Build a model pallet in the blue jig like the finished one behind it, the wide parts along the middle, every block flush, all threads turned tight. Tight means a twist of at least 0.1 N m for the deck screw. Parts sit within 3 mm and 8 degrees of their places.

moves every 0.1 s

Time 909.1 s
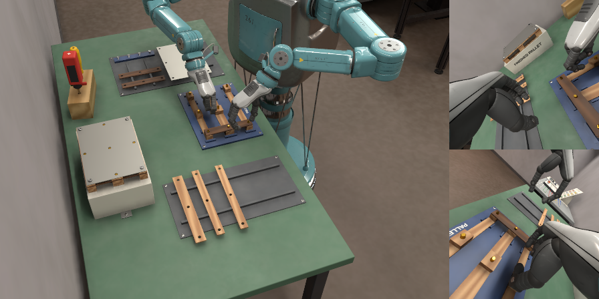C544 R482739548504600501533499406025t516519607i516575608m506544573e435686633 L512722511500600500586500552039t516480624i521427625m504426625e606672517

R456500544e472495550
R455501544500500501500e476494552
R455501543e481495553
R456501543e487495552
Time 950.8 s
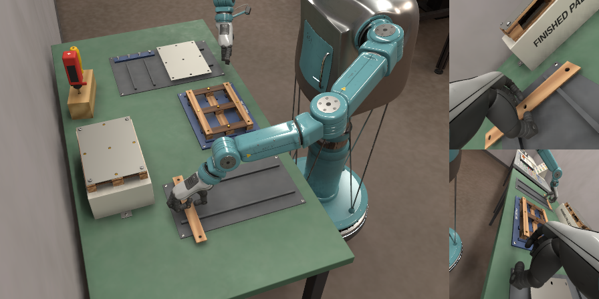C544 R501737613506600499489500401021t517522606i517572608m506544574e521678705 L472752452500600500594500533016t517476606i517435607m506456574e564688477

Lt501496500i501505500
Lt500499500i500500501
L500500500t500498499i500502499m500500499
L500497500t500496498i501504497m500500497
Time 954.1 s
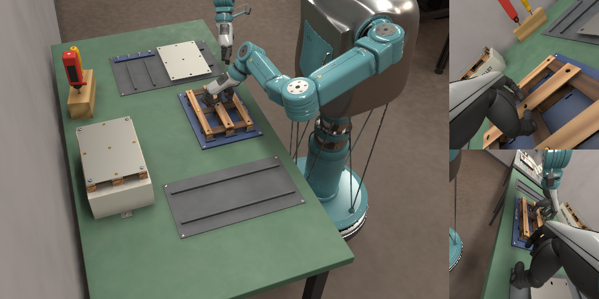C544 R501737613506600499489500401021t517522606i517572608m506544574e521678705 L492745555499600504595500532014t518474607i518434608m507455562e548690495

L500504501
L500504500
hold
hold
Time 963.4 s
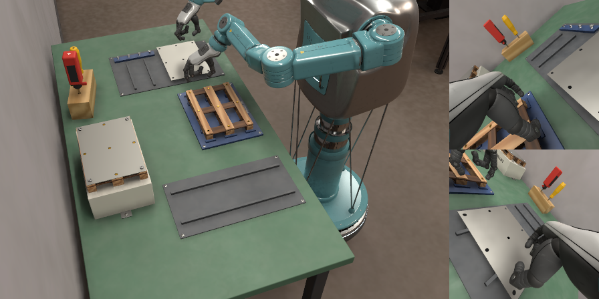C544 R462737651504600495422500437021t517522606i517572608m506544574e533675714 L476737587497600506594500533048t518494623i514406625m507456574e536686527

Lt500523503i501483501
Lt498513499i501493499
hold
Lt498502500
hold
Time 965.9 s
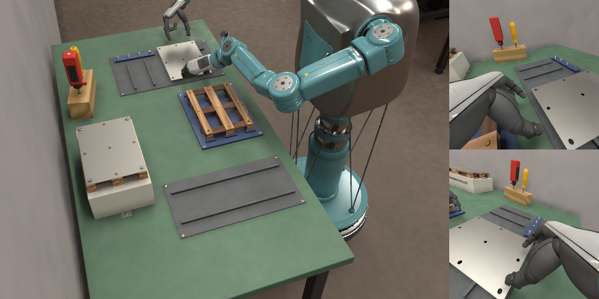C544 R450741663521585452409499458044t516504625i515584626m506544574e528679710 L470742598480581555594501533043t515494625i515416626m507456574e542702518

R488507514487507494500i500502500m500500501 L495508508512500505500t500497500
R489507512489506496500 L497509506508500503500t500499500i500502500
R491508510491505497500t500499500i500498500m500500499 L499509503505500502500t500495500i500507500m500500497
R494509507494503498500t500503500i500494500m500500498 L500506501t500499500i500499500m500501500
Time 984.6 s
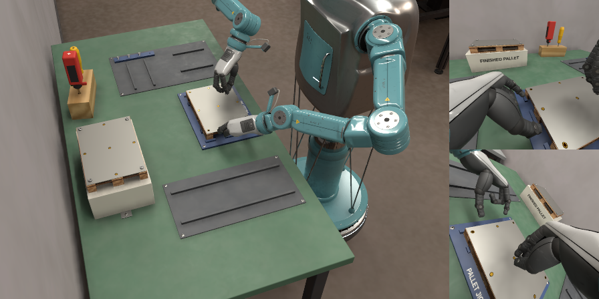C544 R501728555500600500428500430001t516537624i523551625m506555625e496685643 L504739521478574563594500533044t515493625i515413626m507456574e598687461

R538503457e509501446
R533506462
R526509469
R517513481
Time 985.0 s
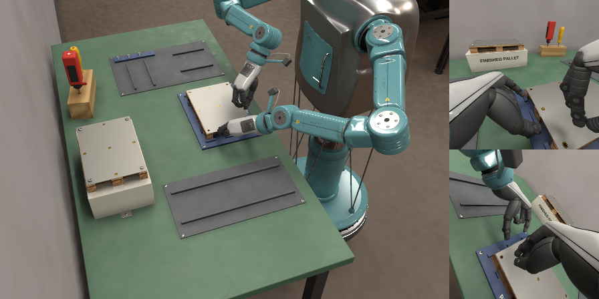C544 R515731539500600500428500430001t516537624i523551625m506555625e500686623 L504740521478574563594500533044t515493625i515413626m507456574e598687461

R509515490
R504511496500500500500
hold
hold
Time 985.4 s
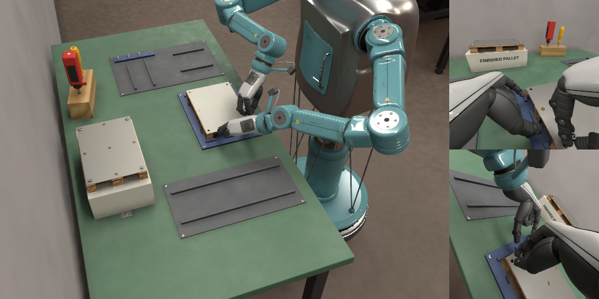C544 R517735536500600500428500430001t516537624i523551625m506555625e502689619 L504739521478574563594500533044t515493625i515413626m507456574e598687461

hold
hold
R500505500t499507498
R500509499
R500508499t499508498i499497499m500495498
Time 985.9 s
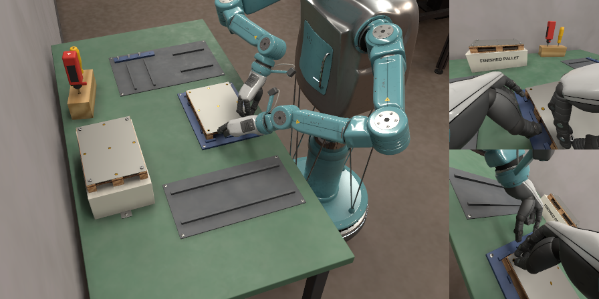C544 R517737536500600500428500430001t515537624i523551625m506555625e502690620 L504740521478574563594500533044t515493625i515413626m507456574e598687461

R500505499
R499504499t500507498
R500503500
R500502500
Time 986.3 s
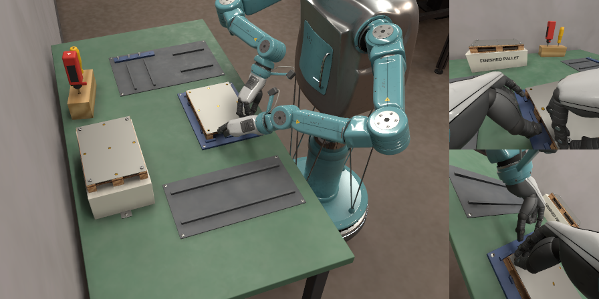C544 R517739536500600500428500430001t515537624i523551625m506555625e502691620 L504740521478574563594500533044t515493625i515413626m507456574e598687461

hold
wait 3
R500501500
hold
hold
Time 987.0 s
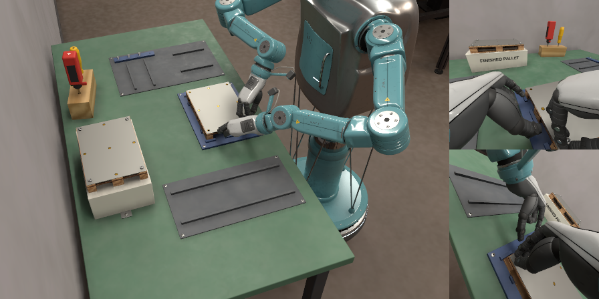C544 R517739536500600500428500430001t515537624i523551625m506555625e503691620 L504740521478574563594500533044t515493625i515413626m507456574e598687461

hold
R500502500t500504499i500499499m500497499
R500503500t500501500i500499500m500499500
R500503500t500499500i500501500m500501500
Rt500498500i500502500m500502500
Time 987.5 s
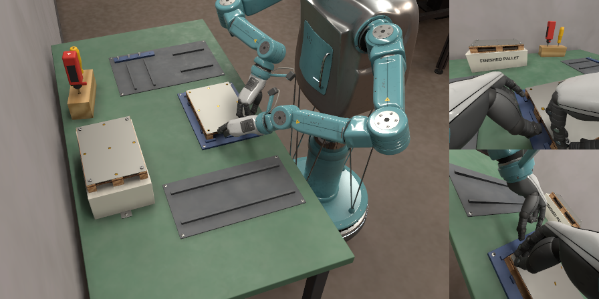C544 R517740536500600500428500430002t515536625i524551626m506556626e503692620 L504740521478574563594500533044t515493625i515413626m507456574e598687461

Rt500498500i500503500m500502500
R500497501t500497500i500503500m500503500
R497486504t500492500i500513500m500508499
R491475509500501500500t500491500i500514500m500509499e493483508
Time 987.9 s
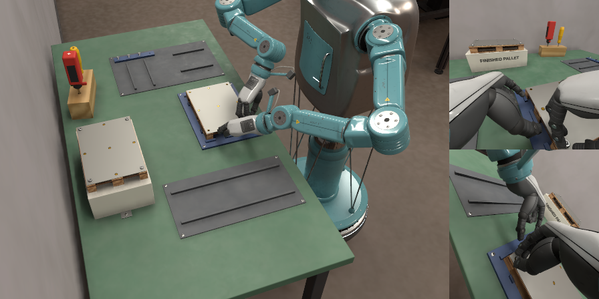C544 R517738537500600500428500430011t515532625i524556625m506561626e502691620 L504740521478574563594500533044t515493625i515413626m507456574e598687461

R478476522500502500500t500494500i500511500e488484524
R466484535500503500500e485488541
R457492544500504499500e486493552
R455496546500504499500e491495555
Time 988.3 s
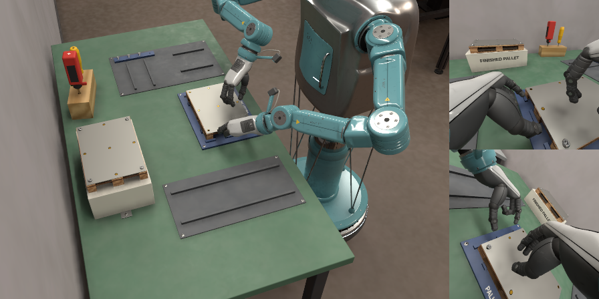C544 R504731550500600500426500433026t515526625i524567625m506567625e497685636 L504740521478574563594500533044t515493625i515413626m507456574e598687461

R455499546500505500500e496496554
R455501546500505500500
R454503547501506500500
R454503547501506500500
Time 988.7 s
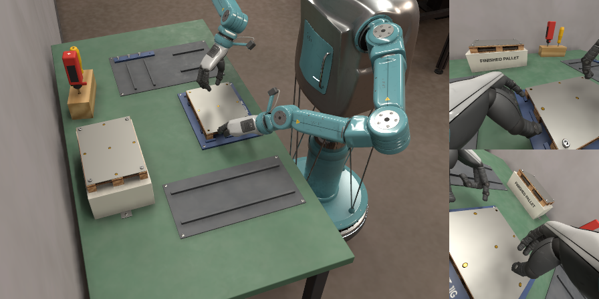C544 R485731569500600500421500439026t515526625i524567625m506567625e496684658 L504740521478574563594500533044t515493625i515413626m507456574e598687461

R455503546500507500500
R455503546500507500500e509494538
R455503546500507501500
R454502546500507501500
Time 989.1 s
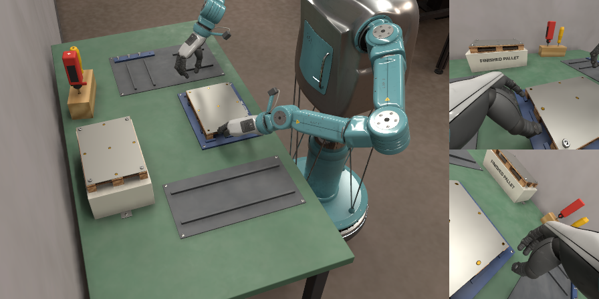C544 R466732589500600500415500447026t515526625i524567625m506567625e500683675 L504740521478574563594500533044t515493625i515413626m507456574e598687461

R454503546500506500500
R455503546500506500500
R455503546501506500500
R455502546501506500500e506495512
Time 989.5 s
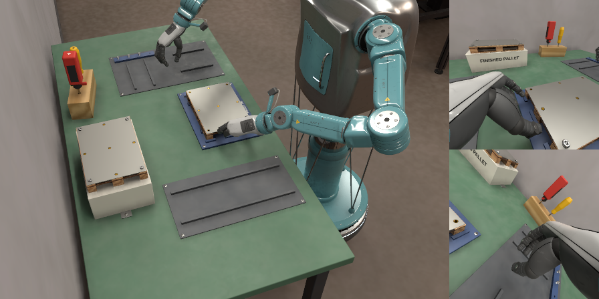C544 R446733609500600500411500455026t515526625i524567625m506567625e504682684 L504739521478574563594500533044t515493625i515413626m507456574e598687461

R455503546500506500500e503495507
R455504546500506501500
R455507545500505501500
R457508544500505501500
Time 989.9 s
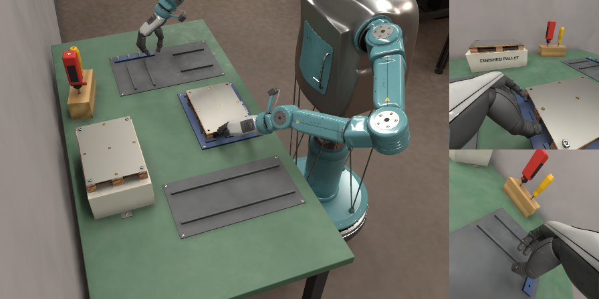C544 R427735629500600500407500462026t515526625i524567625m506567625e505681685 L504739521478574563594500533044t515493625i515413626m507456574e598687461

R463511538500504500500
R470514531501503500500
R480518520501502501500
R489519511
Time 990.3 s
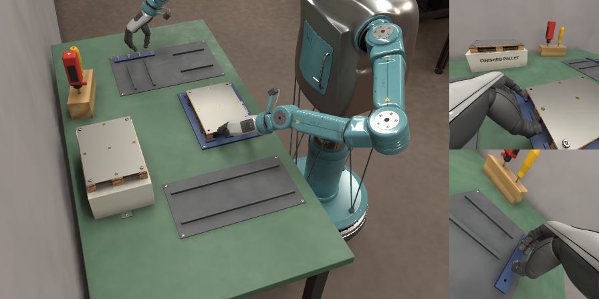C544 R415741642501600500406501466026t515526625i524567625m506567625e502685679 L504740521478574563594500533044t515493625i515413626m507456574e598687461

R495512505
hold
hold
hold
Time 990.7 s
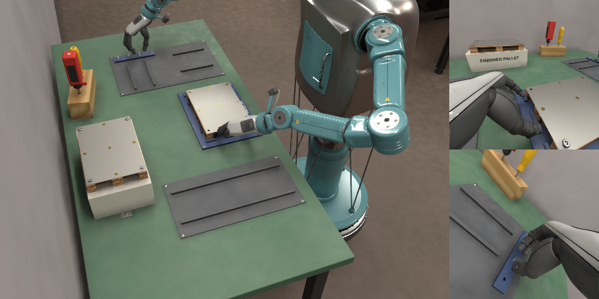C544 R413744643500600500406500467026t515526625i524567625m506567625e502686678 L504739521478574563594500533044t515493625i515413626m507456574e598687461

R500506500t500505500i500497500m500498500
R501510500t500507500i500495500m500496500
R501509500i500495500m500496500
R500505500t500506500i500494500m500496500
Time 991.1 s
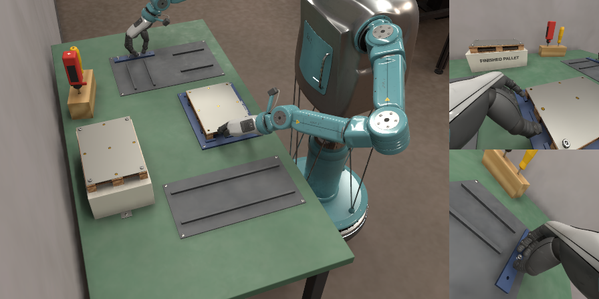C544 R413747643500600500406500467015t515533625i524563626m506564625e502687678 L504740521478574563594500533044t515493625i515413626m507456574e598687461

Rt500505500i500494500m500496500
Rt500505500i500494500m500496500
Rt500505500i500494500m500496501
Rt500505500i500494500m500496501
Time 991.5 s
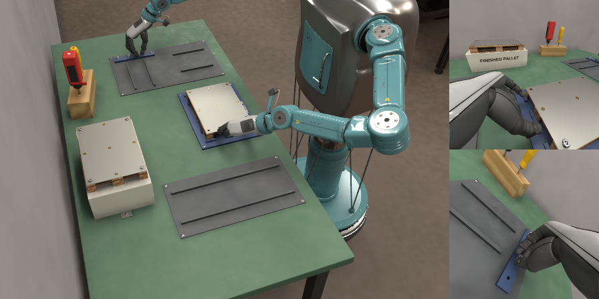C544 R413747643500600500406500467005t515537625i524556626m506559626e502688677 L504739521478574563594500533044t515493625i515413626m507456574e598687461

Rt500501500i500499500m500495500
Ri500500499
Rt501507498i499496499
Rt501511497i499495499m500498499
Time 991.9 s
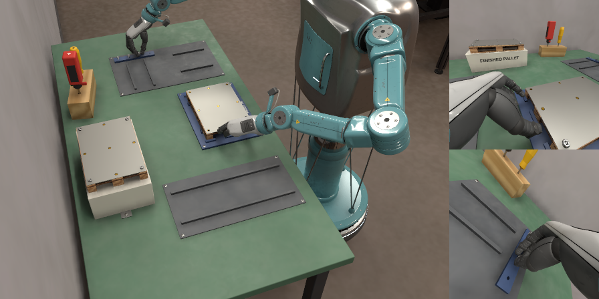C544 R413747643500600500406500467002t515538625i524555626m506556626e502688677 L504740521478574563594500533044t515493625i515413626m507456574e598687461

Rt501509498m500499499
Rm500498498
hold
hold
hold
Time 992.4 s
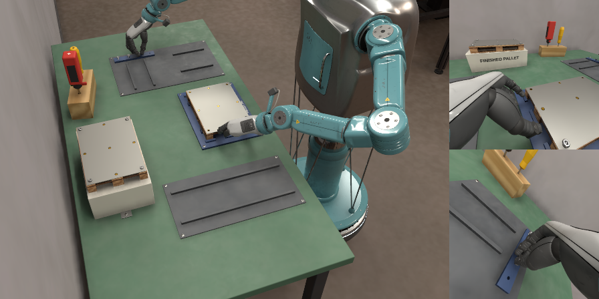C544 R413747643500600500406500467001t515539625i524554626m506557625e502688677 L504739521478574563594500533044t515493625i515413626m507456574e598687461

R500498500
R500496500
R499494500
R500491499
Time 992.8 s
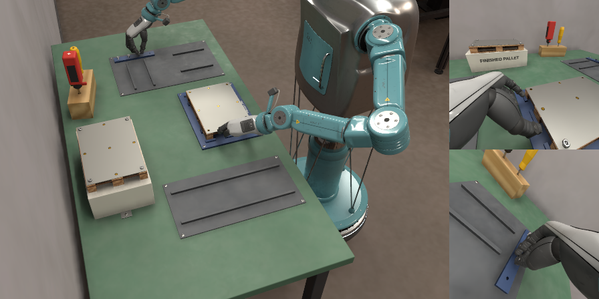C544 R413746643500600500406500467001t515540625i524554626m506558626e502687678 L504739521478574563594500533044t515493625i515413626m507456574e598687461

R504483493e500489505
R510477485500499500500
R519478470500497500500
R527483456500496499500
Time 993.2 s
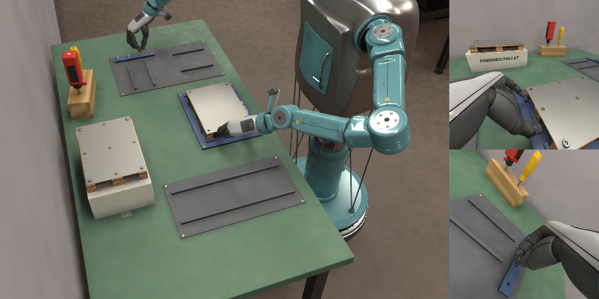C544 R418738636500600500406500465001t515540625i524554626m506558626e503683681 L504739521478574563594500533044t515493625i515413626m507456574e598687461

R532487447500495499500 L500500500
R533490445500495500500t500507498
R534494444500494500500t500507497m500496498e495496489
R534495445500494500500t500508497i499496498m500495498e493496485
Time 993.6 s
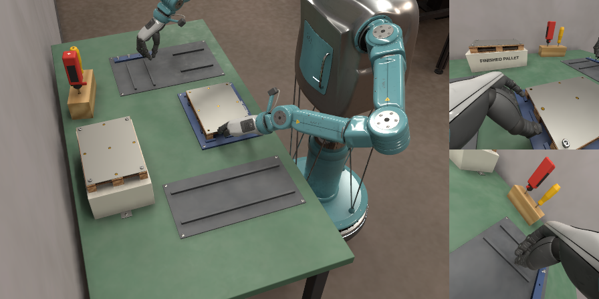C544 R431733614500600501409500458001t515540625i524554626m506558626e502681678 L504739521478574563594500533044t515493625i515413626m507456574e598687461

R534495444499493499500e492499481
R534496444499493499500e491501476
R534496444500493500500m500496498e491500472
R535496445500493500500e492500469
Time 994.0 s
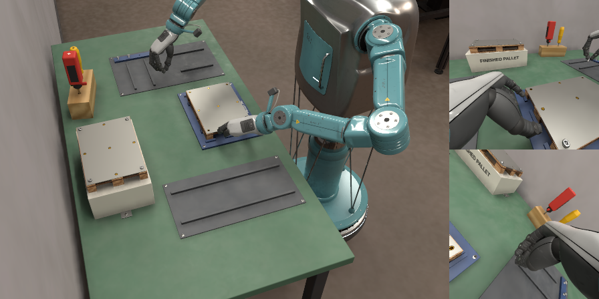C544 R446731590500600500414500449000t514540625i524553625m506558626e498681669 L504739521478574563594500533044t515493625i515413626m507456574e598687461

R534496445500492500500e492500464
R534496445500493499500t501505499i500499500m500496499e494500462
R534496444500493499500e495499458
R534495444499493500500m500495498
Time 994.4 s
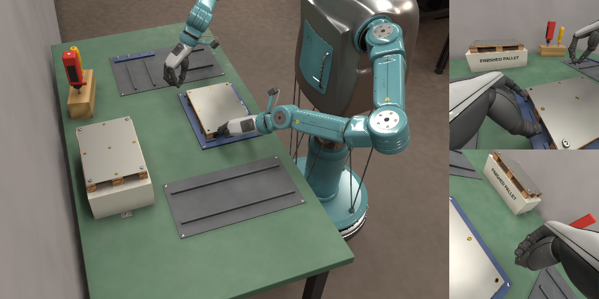C544 R460730566500600500420501441001t515540625i524554626m507558626e495681652 L504739521478574563594500533044t515493625i515413626m507456574e598687461

R534497445499493500500i499497499
R533497445500494500500
R533499445500495500500
R532502447500495500500e511499452
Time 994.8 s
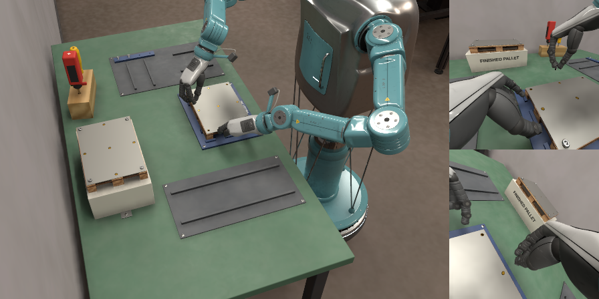C544 R474728542500600500425500434001t515539625i524553626m507558626e497681632 L504739521478574563594500533044t515493625i515413626m507456574e598687461

R528506455499496500500e512500458
R523509464499497501500
R515514476
R508515487500499500500
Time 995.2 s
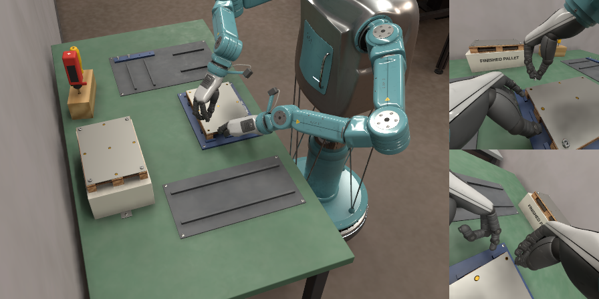C544 R484732527500600500428500430001t515539625i524553626m507558626e502683617 L504739521478574563594500533044t515493625i515413626m507456574e598687461

R503510495
hold
R500501500
hold
hold
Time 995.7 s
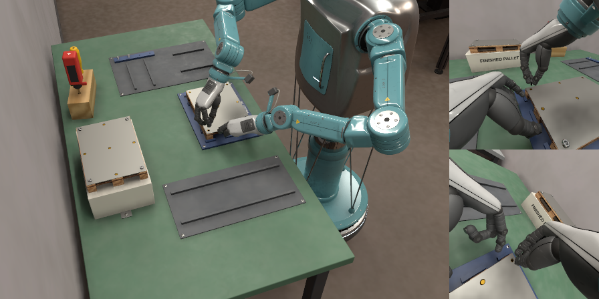C544 R485735525500600500429500430001t515539625i524553626m507558626e503684616 L504739521478574563594500533044t515493625i515413626m507456574e598687461

hold
R500504500
R499508499t501507498i499498500m499496499
R499508499
R500505500
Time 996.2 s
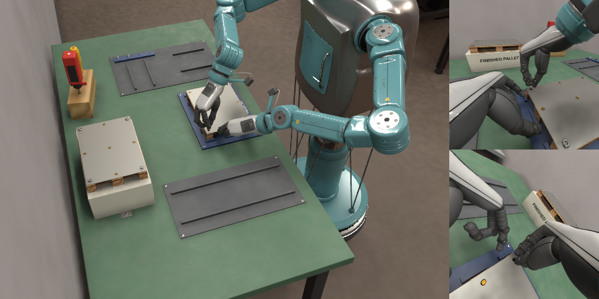C544 R485737525500600500429500430001t515540625i524554626m506558626e503686616 L504739521478574563594500533044t515493625i515413626m507456574e598687461

R500504500
R500504500
hold
hold
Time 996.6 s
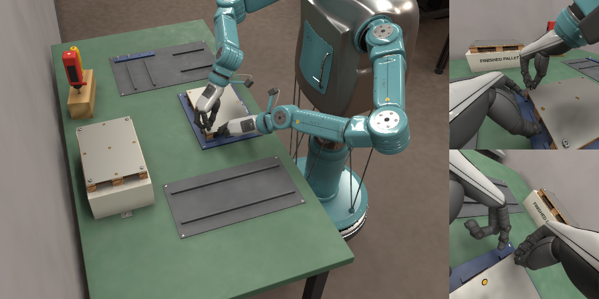C544 R485739525500600500429500430001t515540625i524554626m506558626e503686616 L504739521478574563594500533044t515493625i515413626m507456574e598687461

hold
R500499500
R500498500
R500498500
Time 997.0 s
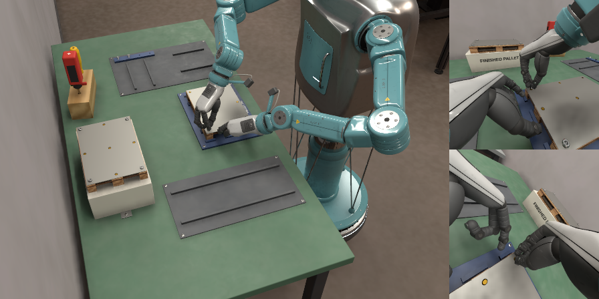C544 R485738525500600500429500430001t515540625i524554626m506558626e503686616 L504739521478574563594500533044t515493625i515413626m507456574e598687461

hold
hold
R500501500
R500502500
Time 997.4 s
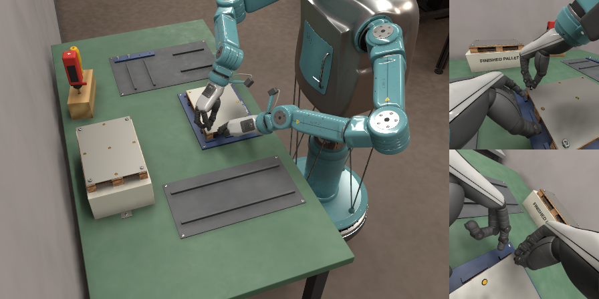C544 R485738525500600500429500430001t515540625i524554626m506558626e503686616 L504739521478574563594500533044t515493625i515413626m507456574e598687461

R500503500
hold
hold
Rt500506498i500497498
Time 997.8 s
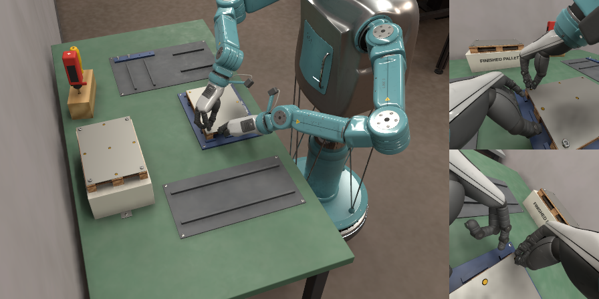C544 R485739525500600500429500430000t515540625i524553626m506558626e503686616 L504739521478574563594500533044t515493625i515413626m507456574e598687461

hold
hold
R500499500
R500497500i499499500
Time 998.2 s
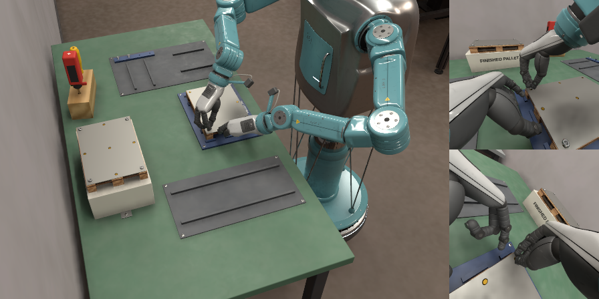C544 R485739525500600500429500430000t515540625i525553625m506558626e503686616 L504739521478574563594500533044t515493625i515413626m507456574e598687461

hold
hold
R500500499
R500501499
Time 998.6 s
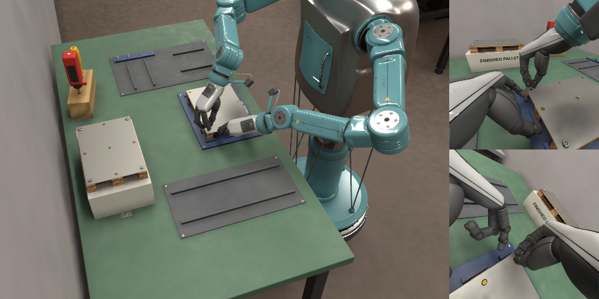C544 R485738525500600500429500430000t515541625i524554626m506558626e503686616 L504739521478574563594500533044t515493625i515413626m507456574e598687461

R500502500
R500503500
R500502500
hold
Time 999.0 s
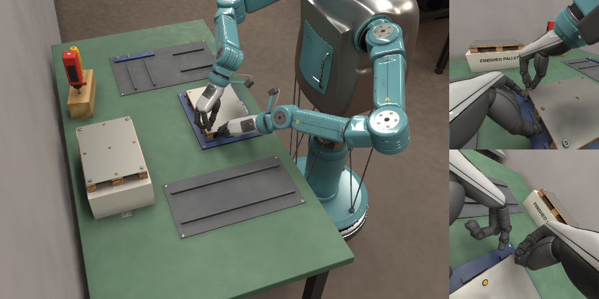C544 R485739525500600500429500430000t515541625i524554626m506558626e503687616 L504739521478574563594500533044t515493625i515413626m507456574e598687461

hold
R500499500
R500498501t499505498m500496497
R500498501
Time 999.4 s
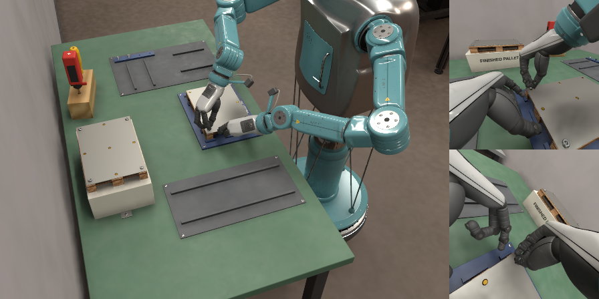C544 R485738525500600500429500430000t515540625i524554626m506558625e503686616 L504739521478574563594500533044t515493625i515413626m507456574e598687461

hold
R500500501
hold
R500502500
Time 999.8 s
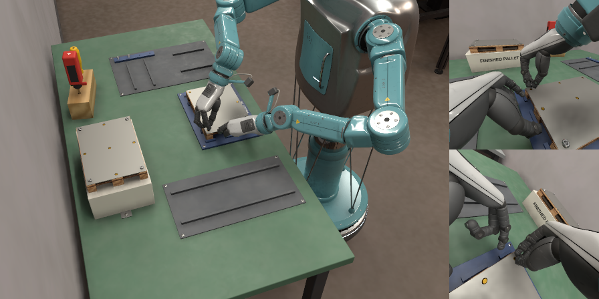C544 R485738525500600500429500430000t514540624i524553626m506558625e503686616 L504739521478574563594500533044t515493625i515413626m507456574e598687461

R500503500
hold
hold
R500499500
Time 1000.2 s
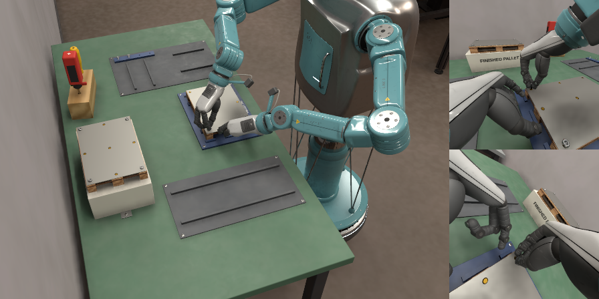C544 R485739525500600500429500430000t514540624i524553626m506558625e503687616 L504739521478574563594500533044t515493625i515413626m507456574e598687461

R500497500
hold
R501499499
hold
